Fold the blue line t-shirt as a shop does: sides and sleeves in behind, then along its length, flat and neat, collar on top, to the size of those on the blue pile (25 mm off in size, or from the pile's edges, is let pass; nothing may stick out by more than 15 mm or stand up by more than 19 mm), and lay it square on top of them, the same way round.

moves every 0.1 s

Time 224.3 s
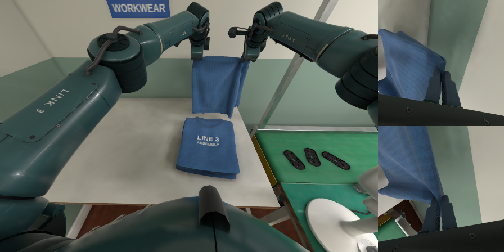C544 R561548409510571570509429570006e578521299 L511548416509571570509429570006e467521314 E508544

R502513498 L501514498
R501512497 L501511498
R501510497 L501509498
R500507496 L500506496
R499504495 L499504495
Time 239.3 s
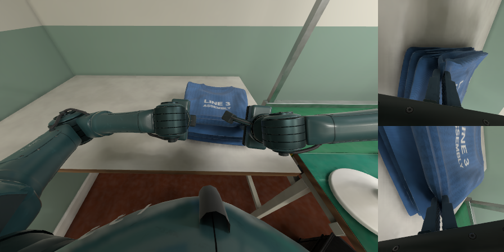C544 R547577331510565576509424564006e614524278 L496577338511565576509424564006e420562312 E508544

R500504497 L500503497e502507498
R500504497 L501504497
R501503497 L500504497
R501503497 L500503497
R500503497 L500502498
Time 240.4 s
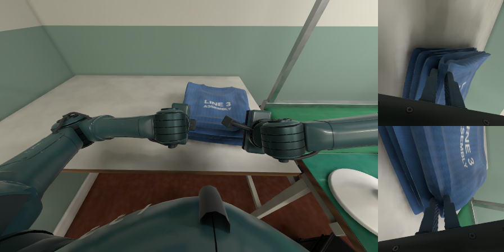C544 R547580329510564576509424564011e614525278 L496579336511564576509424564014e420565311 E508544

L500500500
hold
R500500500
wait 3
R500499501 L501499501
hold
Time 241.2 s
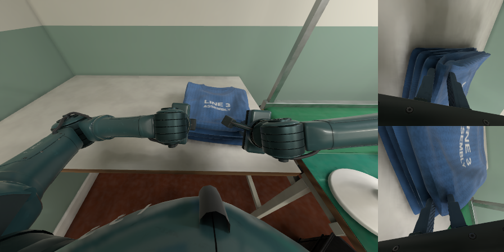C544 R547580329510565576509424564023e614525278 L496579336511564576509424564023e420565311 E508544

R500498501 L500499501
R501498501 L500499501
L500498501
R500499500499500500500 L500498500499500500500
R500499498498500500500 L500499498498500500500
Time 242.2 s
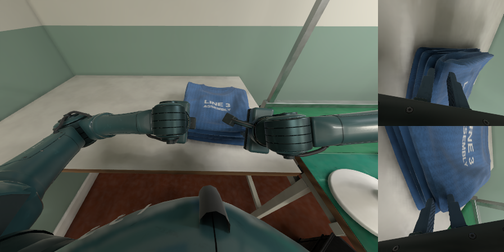C544 R547578326509569572509428569023e615524277 L496578333510569571509428569023e422564312 E508544

R499497492497500500500 L499498492497500501500
R499497492496500501500 L499497492496500502500
R500496492495500501500 L500495492495502503500
R500495492494500501500 L499494492494503503500
R499493492493500501500 L499493492493503503500e502488504
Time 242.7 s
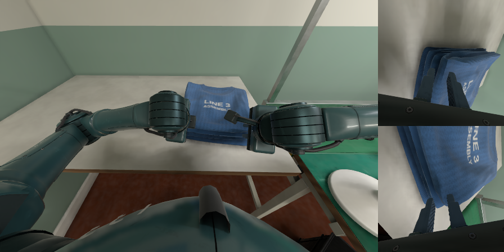C544 R546576322509576565510435575023e615521276 L495576329509576565514435574023e424563313 E508544

R499492493493500501500 L500493493493503503500e499480506
R499492495493500501500 L500491494493503503500e499480506
R500492497493500501500 L499491496493503504500e502487504
R500491498493500501500 L500491498494504504500e502489503
R500490499493500501500 L500491499494504503500e502488502
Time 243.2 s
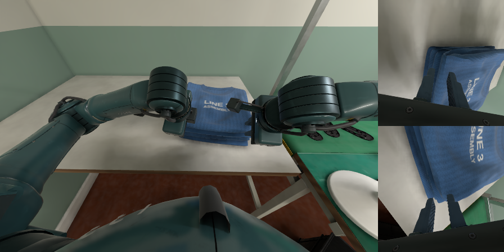C544 R546572320507583555511444582023e615518274 L495572327508583555522445580023e424555315 E508544

R500490499494500500500 L500490499494504503500e501488503
R500490500494500500500 L500489500494504503500e500488503
R500489501494500501500e498492498 L500488500494504503500e501487502
R500488501493500501500 L500488501494504503500e502487502
R500488502493500501500 L501488502494504503500e503486502
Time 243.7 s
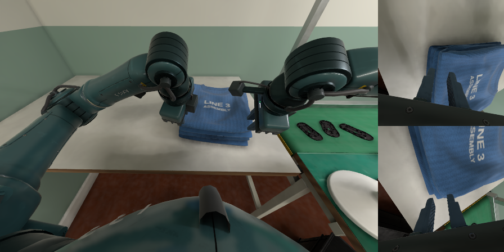C543 R546566320506589545512454588023e615514273 L495566327506589545531455584023e425548317 E508544

R500487504494500501500 L501487504494504503500e500483502
R501486505494500501500 L501486505494505503500e499478501
R501490503495500501500 L500490503496503502500e498483501
L500496501498501500500
hold
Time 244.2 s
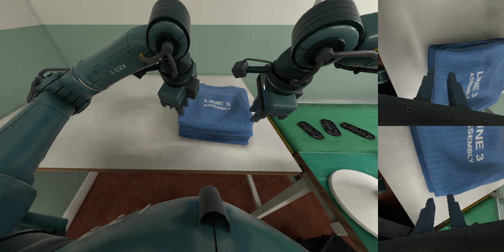C544 R546559321505593537513463592023e613512273 L495559328505593537537464586023e425539317 E508544

hold
hold
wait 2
R500501501
hold
hold
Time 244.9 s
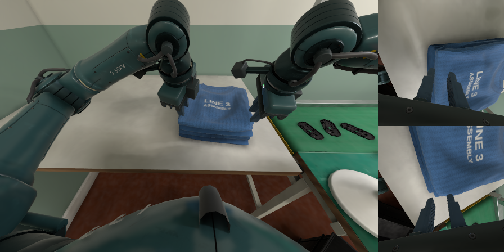C544 R546559322505593537513463592023e613512273 L495559328506593537537464585023e425539317 E508544

hold
B502500500
B512499500
B528497500
B542496500
R501502502 B549496500
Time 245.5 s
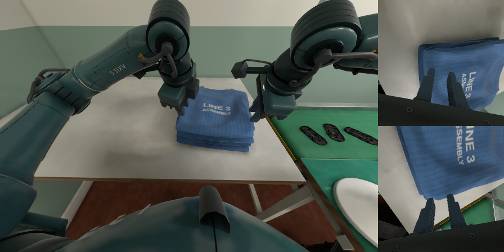C543 R546559322505593537513463592023e613512273 L495559328506593537537464585023e425539317 E508544

B548496500
B539496500
B524498500
hold
hold
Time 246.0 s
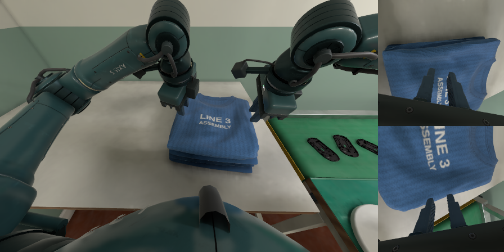C544 R546560322505593536513463592023e613512273 L495559328505593536537464586023e424539316 E508544

hold
hold
hold
hold
hold
R500501500 L500501500
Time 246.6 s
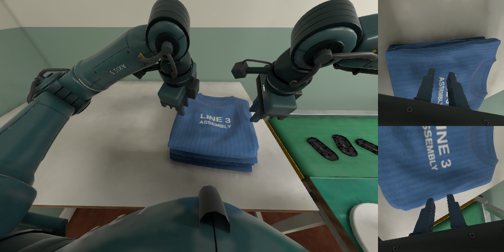C544 R546559322505593537513463592023e614512273 L495559328506593537537464585023e425539317 E508544

Re500498501 Le499499500
Re501495501 Le498496499
Re501492502 Le497495499
Re501491502 L500501500e497494499
Re501490502 Le496493499
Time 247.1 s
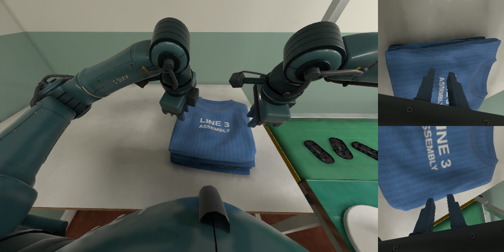C544 R546565322505593537513463592023e614514274 L495564328506593537537464585023e424542317 E508544

R500501500e501490503 Le496492498
Re501489503 Le496491498
Re501489503 Le496492498
Re501489503 L500501501e497492498
R500500500e500489503 L500500501e497491498
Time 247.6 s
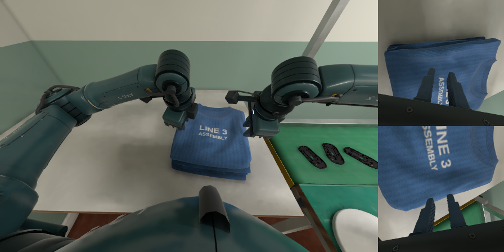C544 R546576322505593537513463592023e614520276 L495576328506593537537464586023e422549316 E508544

Re500490503 Le497492498
Re500493503 Le498493498
R500499501 L500499500
Re500496501 Le499497499
hold
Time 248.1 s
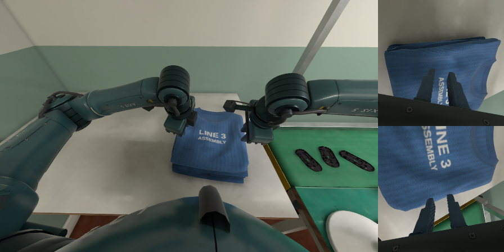C544 R546582322505593537513463592023e614522277 L495581328506593537537464585023e421552315 E508544

hold
hold
hold
E499500
E484501
E455503
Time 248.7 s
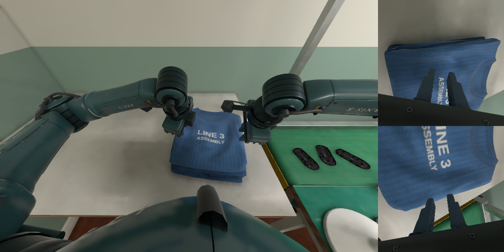C544 R543582323504593537510463592023e613522280 L492582328505593537535464587023e418552312 E506544

E421504
E395506
E386506
E396505
E425504
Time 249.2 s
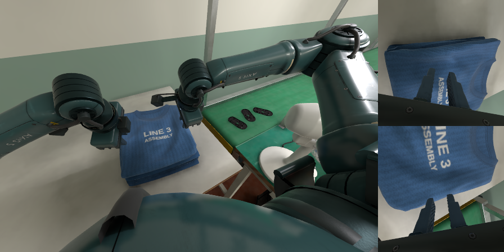C545 R490582333484593534461463585023e571521331 L443581311485593534486464592023e387551259 E476546

hold
hold
hold
hold
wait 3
L500501500
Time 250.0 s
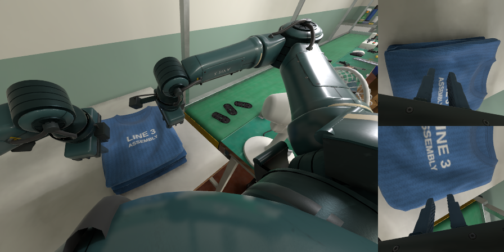C546 R480581331481593532453463580023e561521337 L435581305482593532477464590023e385551248 E470546

hold
R500501500e499497501 Le500496499
Re499494502 Le500493498
Re498492502 Le500493497
Re498492502 Le500493497
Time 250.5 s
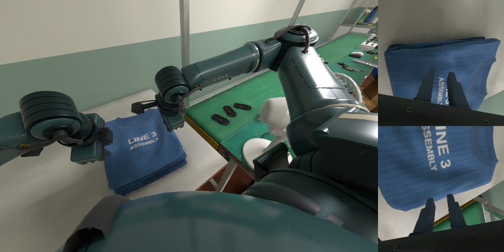C546 R480587331481593532453463580023e560524338 L435586305482593532477464590023e385554248 E470546

Re498491502 L500501500e500491497
Re497491502 Le500491496
Re497490502 Le500490496
Re497490502 Le500490496
Re497491502 L499500501e501490496
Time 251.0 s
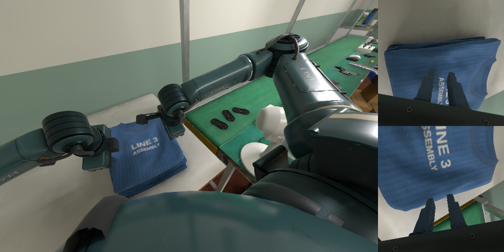C546 R480597331481593532453463580023e559529339 L436596305482593532477464591023e385559246 E470546

Re497490502 Le501489496
Re497490502 Le501489496
R500500500e497492501 Le501490497
Re498493501 Le501492498
Re498495501 Le501494498
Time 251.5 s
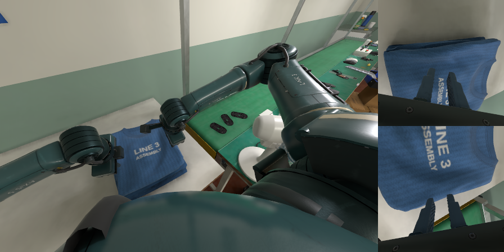C546 R480605331481593532453463580023e557533340 L435605305482593532477464591023e385562244 E470546

R500499500 L500499500
Re499497500 Le501497500
hold
hold
hold
R501499501 L501499500
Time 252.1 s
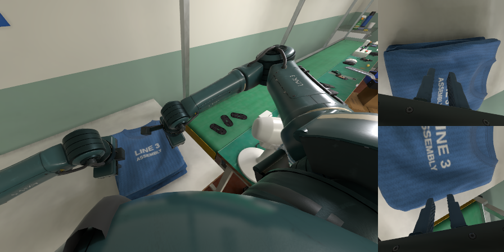C546 R480607331481593532453463580023e557534340 L435607305482593532477464590023e385563243 E470546

R503499502 L503499502 B499503500
R505500503 L505500503 B499506500
R507500504 L507500504 B500508500
R509500505 L509500506 B500510501
R511500507 L511500508 B499512501
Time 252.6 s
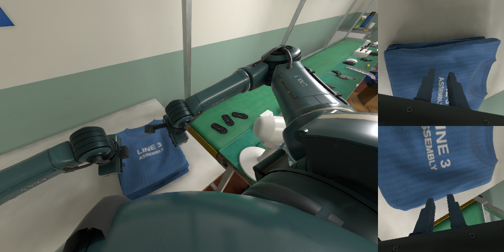C546 R483607333481593532453463580023e561534339 L439607307482593532477464591023e387564246 E470546

R512500508 L512500507 B499514501
R513499507 L513499507 B500514501
R514500508 L513500508 B500515501
R514500509500501500500 L513500509 B499515500
R512500508 L513500508 B499514500
